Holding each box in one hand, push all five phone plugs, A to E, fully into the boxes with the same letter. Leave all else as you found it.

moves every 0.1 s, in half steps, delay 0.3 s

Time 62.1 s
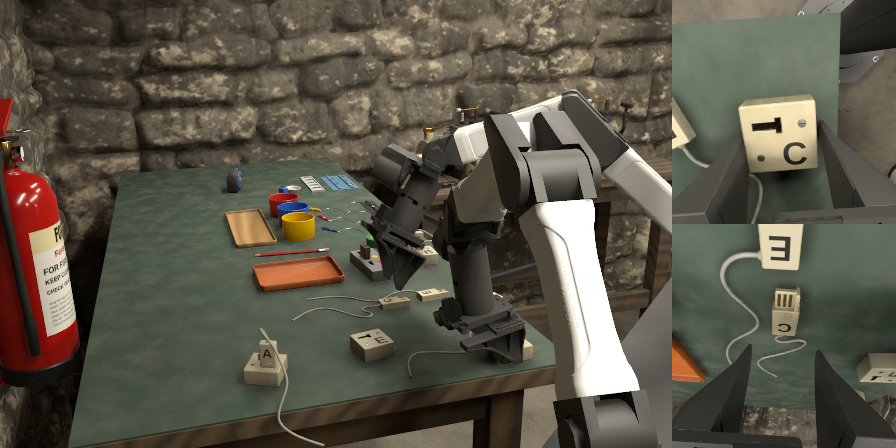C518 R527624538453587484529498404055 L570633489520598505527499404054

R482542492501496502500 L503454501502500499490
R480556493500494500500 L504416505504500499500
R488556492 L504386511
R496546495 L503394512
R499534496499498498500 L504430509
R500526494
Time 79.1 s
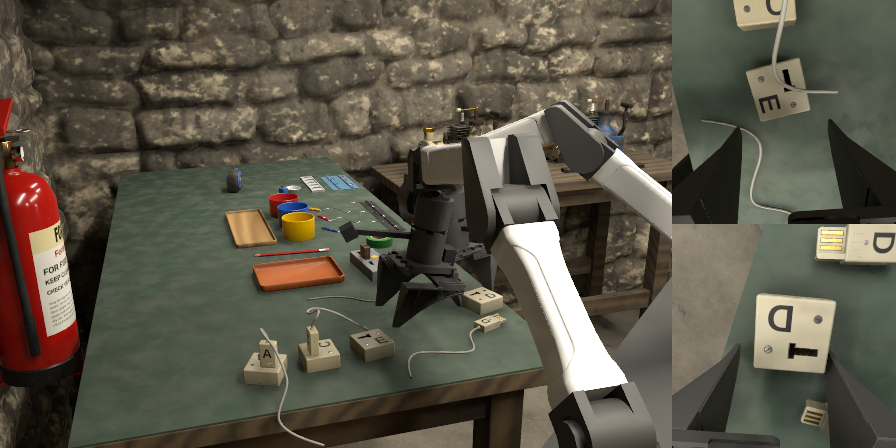C518 R567632539516597482415504447075 L521619497484599498474498596075

R499508496500498500490
R500490500500500500490 L508488503504496499500
R499456503501500504490 L533492508506492489500
R496420501506502509500 L560496515512486480500
R492394501509502518500 L585502524513484473500
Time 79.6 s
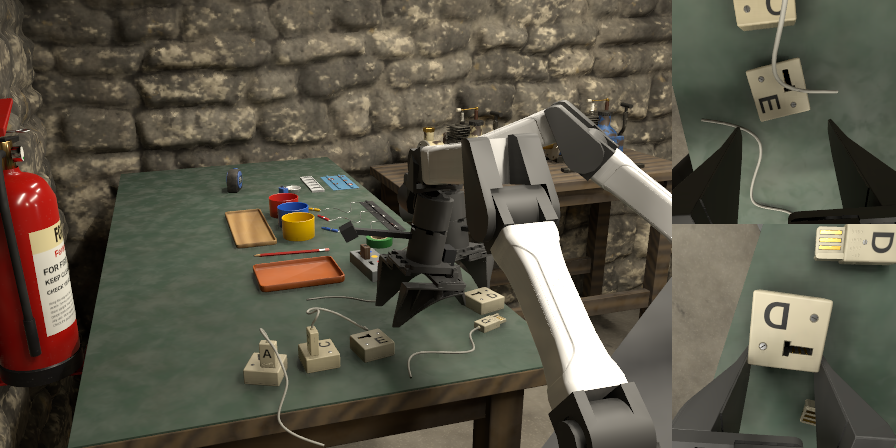C518 R567632539515597482415504448054 L522619497484599498474498596075

R488382513511506532500 L602506530513482469480
R478390532510508548500 L611508536514482464500
R476406548506512558500 L610516538514482464500
R473422558503512563500 L605522538512482465500
R477430556502510564500 L601526538508482467500
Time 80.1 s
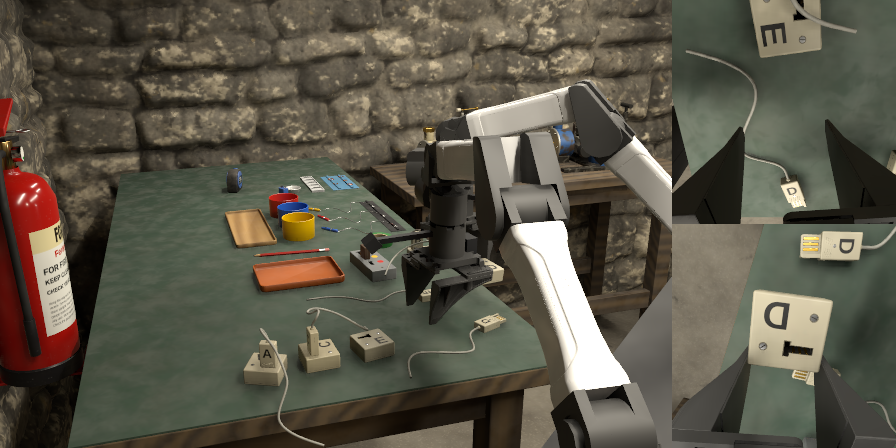C518 R565615541502599487414495450054 L539620501504600505461497592059

R475434546502508559500 L590530531503484471500
R480446531501506547500 L566528526502488478500
R490462517502504527500 L537516518
L517506510
L507504508
